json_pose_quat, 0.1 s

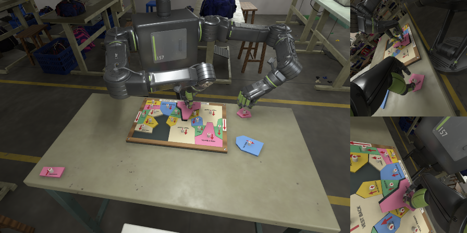R 312 25 47, 3 4 -100, -98 -21 -4, 1, tips 15 36 125, 16 58 126, 7 44 65, -10 42 58, -21 41 52. L 399 261 48, -1 -4 -100, 25 97 -4, 14, tips 15 -26 125, 15 -68 126, 7 -43 74, -10 -40 66, -22 -39 59. Base. Camera 950 -190 608, -71 17 -69, 26 96 -3
{"right": {"position": [0.312, 0.025, 0.047], "rotation": [0.026, -0.779, 0.627, -0.001], "gripper": 0.001, "thumb": [0.015, 0.036, 0.125], "index": [0.016, 0.058, 0.126], "middle": [0.007, 0.044, 0.065], "ring": [-0.010, 0.042, 0.058], "little": [-0.021, 0.041, 0.052]}, "left": {"position": [0.399, 0.261, 0.048], "rotation": [0.001, -0.126, -0.992, 0.019], "gripper": 0.014, "thumb": [0.015, -0.026, 0.125], "index": [0.015, -0.068, 0.126], "middle": [0.007, -0.043, 0.074], "ring": [-0.010, -0.040, 0.066], "little": [-0.022, -0.039, 0.059]}, "base": [0.000, 0.000, 0.000]}

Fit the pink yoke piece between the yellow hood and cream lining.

{"right": {"position": [0.312, 0.025, 0.048], "rotation": [0.025, -0.780, 0.625, 0.002], "gripper": 0.000, "thumb": [0.016, 0.043, 0.123], "index": [0.017, 0.051, 0.124], "ring": [-0.010, 0.042, 0.057]}, "left": {"position": [0.399, 0.260, 0.045], "gripper": 0.012, "thumb": [0.015, -0.030, 0.125], "index": [0.015, -0.065, 0.126], "middle": [0.007, -0.044, 0.073], "ring": [-0.010, -0.040, 0.065], "little": [-0.021, -0.040, 0.059]}}
